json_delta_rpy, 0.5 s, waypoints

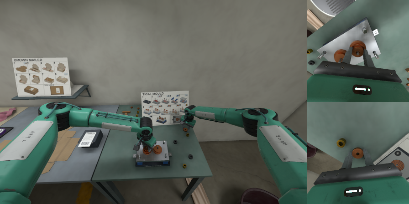R 709 -283 15, 0 0 -100, 62 79 0, 34. L 493 36 104, 0 0 -100, 62 79 1, 35. Base. Camera 145 -2 719, 81 -1 -59, -1 -100 0

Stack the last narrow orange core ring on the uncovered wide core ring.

{"right": {"position": {"x": 0.0, "y": 0.0, "z": 2.0}, "rotation": {"roll": -0.1, "pitch": -0.2, "yaw": 0.5}, "grip": 0.00}, "left": {"position": {"x": -0.1, "y": -0.3, "z": 1.0}, "rotation": {"roll": 0.0, "pitch": 0.2, "yaw": 0.0}, "grip": 0.41}, "base": {"forward": -0.1, "left": 0.1, "turn_left": 0.0}}
